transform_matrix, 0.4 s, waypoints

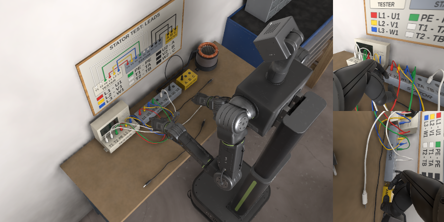R 372 -12 916, 39 -57 -72, 82 57 0, 8, tips 14 25 90, 15 54 92, 5 36 62, -8 34 55, -18 33 50. L 430 244 959, 46 -55 -70, -76 -64 0, 8, tips 15 -24 91, 15 -54 91, 6 -37 62, -8 -34 55, -18 -33 50. Base. Camera -181 824 2383, 37 -38 -85, -72 -70 1
right matrix: -0.413 0.821 0.395 0.372 0.595 0.571 -0.565 -0.012 -0.689 0.001 -0.724 0.916; gripper: 0.008; thumb: 0.014 0.025 0.090; index: 0.015 0.054 0.092; middle: 0.005 0.036 0.062; ring: -0.008 0.034 0.055; little: -0.018 0.033 0.050
left matrix: 0.447 -0.765 0.464 0.430 -0.533 -0.645 -0.548 0.244 0.718 -0.002 -0.696 0.959; gripper: 0.008; thumb: 0.015 -0.024 0.091; index: 0.015 -0.054 0.091; middle: 0.006 -0.037 0.062; ring: -0.008 -0.034 0.055; little: -0.018 -0.033 0.050
base: 0.000 0.000 0.000

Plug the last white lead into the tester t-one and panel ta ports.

right matrix: -0.200 0.946 0.256 0.369 0.698 0.321 -0.640 -0.033 -0.688 0.050 -0.724 0.861; gripper: 0.009; thumb: 0.014 0.024 0.091; index: 0.015 0.055 0.092; ring: -0.008 0.034 0.056
left matrix: 0.448 -0.765 0.462 0.431 -0.532 -0.644 -0.550 0.245 0.718 0.000 -0.696 0.959; little: -0.017 -0.033 0.050
